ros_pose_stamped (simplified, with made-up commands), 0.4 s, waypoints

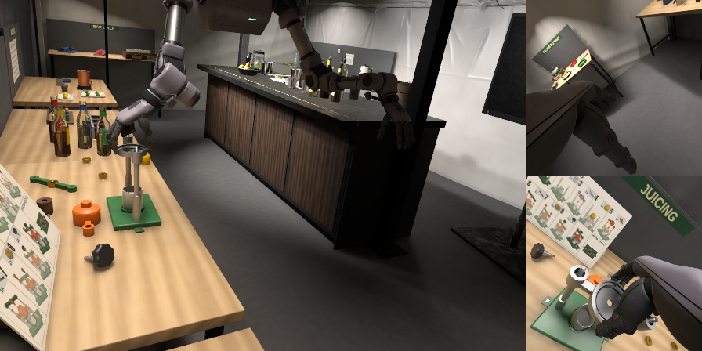R 506 -477 206, -1 -1 -100, -1 -100 1, 72, tips 15 1 125, 24 87 125, 5 88 125, -12 43 56, -28 40 51. L 592 425 232, 0 0 -100, -100 0 0, 96, tips 15 12 123, 26 -105 124, 5 -106 125, -16 -106 122, -40 -102 103. Base. Camera 1578 -641 548, -82 46 -35, 45 89 11
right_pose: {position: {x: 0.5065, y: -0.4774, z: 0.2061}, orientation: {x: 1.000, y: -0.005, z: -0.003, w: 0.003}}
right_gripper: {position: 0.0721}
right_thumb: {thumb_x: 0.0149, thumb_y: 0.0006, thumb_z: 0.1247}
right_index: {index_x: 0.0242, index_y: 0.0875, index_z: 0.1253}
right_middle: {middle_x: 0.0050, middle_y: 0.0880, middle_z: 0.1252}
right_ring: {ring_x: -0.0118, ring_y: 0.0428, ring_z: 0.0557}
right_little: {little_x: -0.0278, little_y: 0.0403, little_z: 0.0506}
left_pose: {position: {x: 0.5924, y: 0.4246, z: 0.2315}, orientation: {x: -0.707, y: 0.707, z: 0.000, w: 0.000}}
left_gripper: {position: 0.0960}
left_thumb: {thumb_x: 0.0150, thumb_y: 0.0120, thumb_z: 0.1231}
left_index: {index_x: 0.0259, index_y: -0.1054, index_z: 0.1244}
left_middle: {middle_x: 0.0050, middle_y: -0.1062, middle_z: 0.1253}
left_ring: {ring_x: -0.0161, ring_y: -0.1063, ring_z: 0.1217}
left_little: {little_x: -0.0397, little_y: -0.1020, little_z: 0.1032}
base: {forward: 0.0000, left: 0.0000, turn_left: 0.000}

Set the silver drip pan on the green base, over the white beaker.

right_pose: {position: {x: 0.5065, y: -0.4777, z: 0.1528}, orientation: {x: 1.000, y: -0.005, z: -0.002, w: 0.003}}
right_gripper: {position: 0.0577}
right_thumb: {thumb_x: 0.0166, thumb_y: 0.0276, thumb_z: 0.1237}
right_index: {index_x: 0.0232, index_y: 0.0738, index_z: 0.1246}
right_middle: {middle_x: 0.0050, middle_y: 0.0751, middle_z: 0.1233}
right_ring: {ring_x: -0.0117, ring_y: 0.0428, ring_z: 0.0556}
right_little: {little_x: -0.0274, little_y: 0.0396, little_z: 0.0513}
left_pose: {position: {x: 0.5925, y: 0.4245, z: 0.2316}, orientation: {x: -0.707, y: 0.707, z: 0.000, w: 0.000}}
base: {forward: 0.0000, left: -0.0001, turn_left: 0.000}
